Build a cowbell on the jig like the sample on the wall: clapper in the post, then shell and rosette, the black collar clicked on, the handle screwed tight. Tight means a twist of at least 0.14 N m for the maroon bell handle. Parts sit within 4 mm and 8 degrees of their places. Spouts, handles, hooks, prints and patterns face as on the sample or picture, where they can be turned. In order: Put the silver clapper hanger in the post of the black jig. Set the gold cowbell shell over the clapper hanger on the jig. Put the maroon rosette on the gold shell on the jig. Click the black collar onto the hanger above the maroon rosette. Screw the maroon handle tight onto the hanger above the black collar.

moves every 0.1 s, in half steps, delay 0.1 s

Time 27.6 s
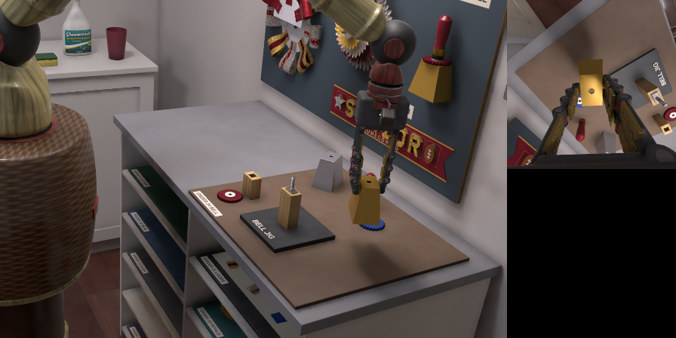C525 R565635539501600500400501496039e468519553

R424444526501464502500
R419450529501466502500
R416458531499466503500
R419470529499466503500
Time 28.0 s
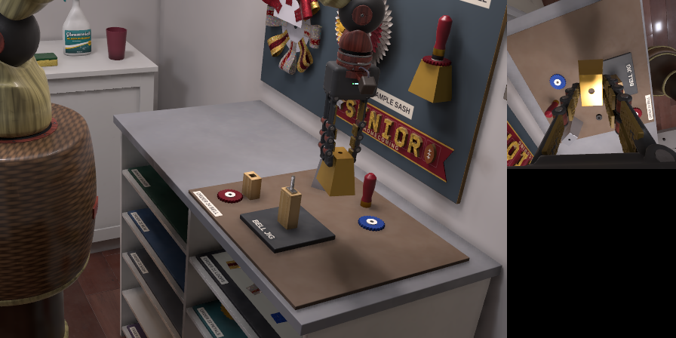C525 R549625545501600500405501470039e453504556

R426484525501470502500
R442494520501478502500
R457500515501484502500
R476502508501490502500
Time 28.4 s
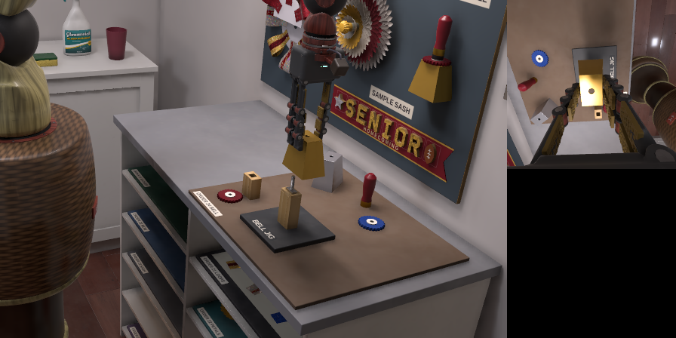C525 R535622551501600500413501452039e444498559

R489500502
hold
hold
hold
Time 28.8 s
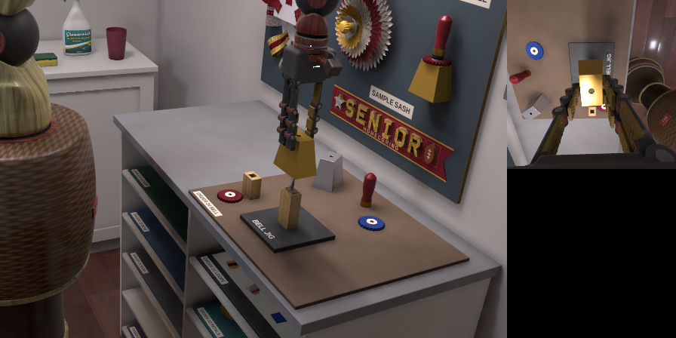C525 R533623551500600500414500449039e444498559

hold
R496496498
hold
R497496499
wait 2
R497512499
